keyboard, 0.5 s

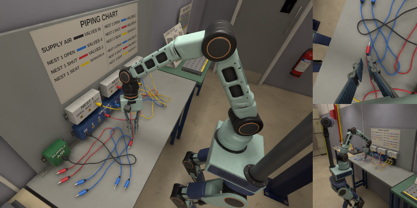R -65 626 488, 6 97 -25, -98 1 -20, 15. Base. Camera 696, 5 67 74, 100 -8 0

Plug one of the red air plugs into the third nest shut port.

> a1 f41 w18 i4 e1 j1
